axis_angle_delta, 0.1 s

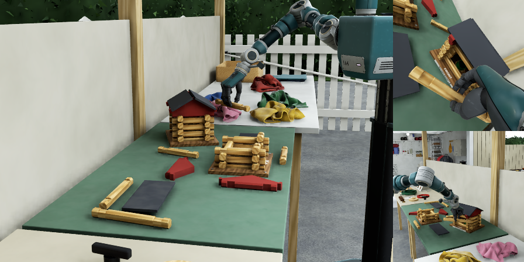R 376 -458 137, 0 -2 -100, 96 27 -1, 17, tips 15 30 124, 24 62 125, 6 62 125, -10 42 56, -22 42 51. Base. Camera 1197 1531 524, -30 -92 -23, -95 31 -1

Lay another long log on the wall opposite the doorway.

position: -0.2 2.2 0.2; rotation: 0.21 -0.10 -0.97 4.6; gripper: 0.2; thumb: 0.2 1.9 -0.6; index: -0.2 -1.0 -0.3; middle: -0.1 -0.9 -0.3; ring: 0.0 0.0 0.0; little: 0.1 -0.1 0.0
base: 0.0 0.0 0.0
